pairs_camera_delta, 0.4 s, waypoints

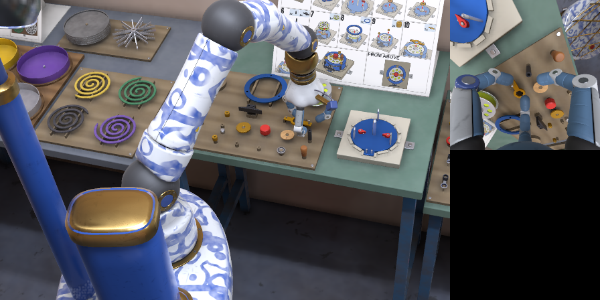R 199 -64 1816, 13 69 71, -98 22 -3, 43, tips 0 -29 132, 26 15 132, -25 15 133. Base. Camera 1317, -10 -69 -71

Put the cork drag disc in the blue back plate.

position x=-45 y=+16 z=+20 rotation rx=+1.3 ry=+5.8 rz=+7.8 grip=-1 thumb thumb_x=+0 thumb_y=+0 thumb_z=+0 index index_x=+0 index_y=+0 index_z=+0 middle middle_x=+0 middle_y=+0 middle_z=+0 | base forward=+0 left=+0 turn_left=+0.0
